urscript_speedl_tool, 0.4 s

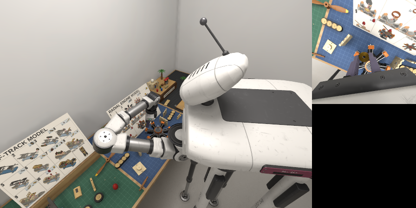R -85 770 704, -22 97 3, -3 -3 100, 29. Base. Camera 965, -2 65 76, 100 3 0

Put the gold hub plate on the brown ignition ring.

speedl(in_tool([-0.145, 0.029, -0.014, 0.05, -0.05, 0.10]), a=5)
rq_move(201)
set_base([0.000, 0.000, 0.000])
